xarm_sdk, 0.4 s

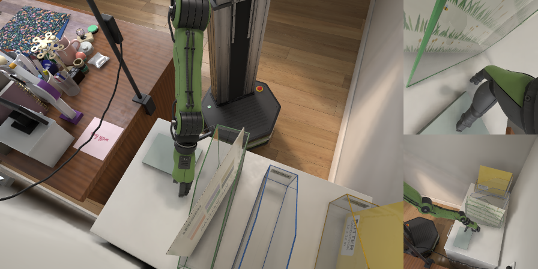R 511 -467 28, -18 -20 -96, 92 -39 -9, 96, tips 15 -11 123, 24 102 125, 7 104 126, -10 40 66. Camera 777 -441 794, -45 9 -89, 35 93 -8
arm.set_servo_cartesian([511.0, -467.2, 27.5, -174.8, 14.5, 68.5])
arm.set_gripper_position(850)
arm.move_thumb(14.6, -10.8, 123.4)
arm.move_index(23.7, 102.2, 125.5)
arm.move_middle(6.8, 104.2, 125.5)
arm.move_ring(-9.9, 40.3, 65.7)

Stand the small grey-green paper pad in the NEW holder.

arm.set_servo_cartesian([476.9, -471.8, 27.4, -174.3, 12.5, 59.9])
arm.move_thumb(14.8, -10.0, 124.5)
arm.move_index(23.7, 103.5, 125.6)
arm.move_middle(6.8, 104.4, 125.5)
arm.move_ring(-9.9, 40.6, 65.0)
